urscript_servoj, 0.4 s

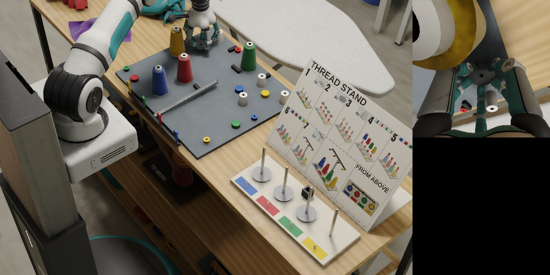R joints -27 67 58 0 55 19, 682 315 872, 0 0 -100, 99 14 0, 41, tips 0 -28 146, 29 -10 146, 16 23 146, -18 23 146, -27 -9 146. Torso joints 751. Base. Camera -341 -1071 2259, 41 54 -74, 80 -60 0
servoj([-0.4674, 1.1611, 1.0137, -0.0010, 0.9644, 0.3270])
rq_move(189)
set_thumb([0.000, -0.028, 0.146])
set_index([0.029, -0.010, 0.146])
set_middle([0.016, 0.023, 0.146])
set_ring([-0.018, 0.023, 0.146])
set_little([-0.027, -0.009, 0.146])
set_torso([0.751])
set_base([0.000, 0.000, 0.0000])

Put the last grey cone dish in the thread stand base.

servoj([-0.4288, 1.0274, 1.1735, -0.0012, 0.9394, 0.2888])
rq_move(213)
set_thumb([0.000, -0.017, 0.141])
set_index([0.012, -0.004, 0.138])
set_middle([0.006, 0.009, 0.137])
set_ring([-0.007, 0.009, 0.138])
set_little([-0.012, -0.004, 0.138])
set_base([0.000, 0.000, 0.0001])
